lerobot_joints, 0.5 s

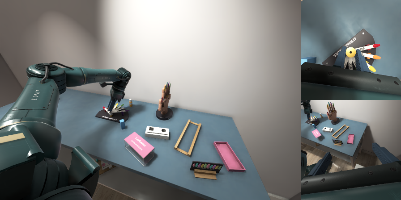R joints 100 105 -45 130 -46 75 -11, 285 -283 355, 60 57 -56, 74 -66 12, 110. L joints 115 64 -129 75 -89 103 151, 404 547 73, -39 28 -88, 57 82 1, 25. Torso joints 268. Base. Head 35 31. Camera 103 52 440, 70 49 -51, 57 -82 0
{"right_j1.pos": 100.0, "right_j2.pos": 104.9, "right_j3.pos": -44.7, "right_j4.pos": 130.4, "right_j5.pos": -46.1, "right_j6.pos": 74.5, "right_j7.pos": -11.0, "right_grip.pos": 100, "left_j1.pos": 115.1, "left_j2.pos": 64.0, "left_j3.pos": -129.0, "left_j4.pos": 75.5, "left_j5.pos": -89.3, "left_j6.pos": 102.7, "left_j7.pos": 151.2, "left_grip.pos": 23, "t1.pos": 268.0, "forward.pos": 0.0, "left.pos": 0.0, "turn_left.pos": 0.0, "pan.pos": 34.9, "tilt.pos": 30.9}

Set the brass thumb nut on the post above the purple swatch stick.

{"right_j1.pos": 100.0, "right_j2.pos": 104.9, "right_j3.pos": -44.7, "right_j4.pos": 130.4, "right_j5.pos": -46.1, "right_j6.pos": 74.5, "right_j7.pos": -11.0, "right_grip.pos": 100, "left_j1.pos": 114.6, "left_j2.pos": 64.0, "left_j3.pos": -129.0, "left_j4.pos": 75.6, "left_j5.pos": -89.4, "left_j6.pos": 102.2, "left_j7.pos": 151.4, "left_grip.pos": 0, "t1.pos": 268.0, "forward.pos": -0.1, "left.pos": 0.0, "turn_left.pos": 0.0, "pan.pos": 34.9, "tilt.pos": 30.9}
